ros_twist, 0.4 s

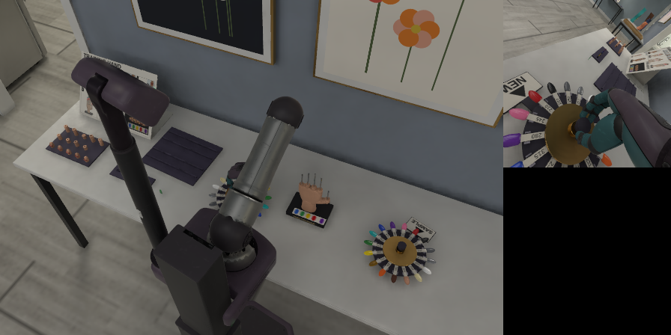R 388 235 97, 0 0 -100, -30 95 0, 21, tips 16 27 124, 25 63 125, 5 63 125, -10 43 56, -22 42 51. Base. Camera -406 -444 1501, 50 38 -78, 57 -82 -4

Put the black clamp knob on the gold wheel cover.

twist: {linear: {x: -0.003, y: -0.002, z: -0.002}, angular: {x: -0.01, y: 0.01, z: -0.91}}
gripper: {position: 0.006}
thumb: {thumb_x: 0.000, thumb_y: 0.000, thumb_z: 0.000}
index: {index_x: 0.000, index_y: 0.000, index_z: 0.000}
middle: {middle_x: 0.000, middle_y: 0.000, middle_z: 0.000}
ring: {ring_x: 0.000, ring_y: 0.000, ring_z: 0.000}
little: {little_x: 0.000, little_y: 0.000, little_z: 0.000}
cmd_vel: {linear: {x: 0.000, y: 0.000}, angular: {z: 0.000}}
